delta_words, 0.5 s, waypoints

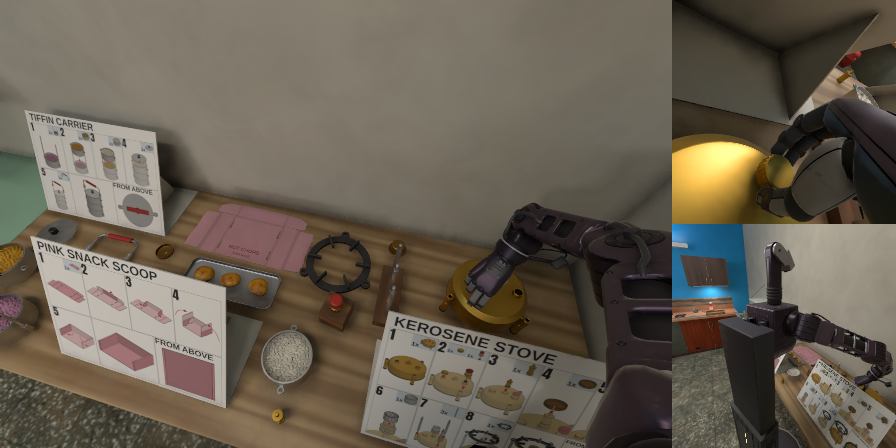R 323 654 307, -1 100 0, -75 -1 -66, 25, tips 13 21 105, 20 59 105, 6 58 106, -8 34 55, -18 33 50. Base. Camera 758, 0 78 62, 100 0 0

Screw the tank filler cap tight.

R right 0 cw 32 close 18t501512497i499495499m500492498r500500498l501500499 B500500500
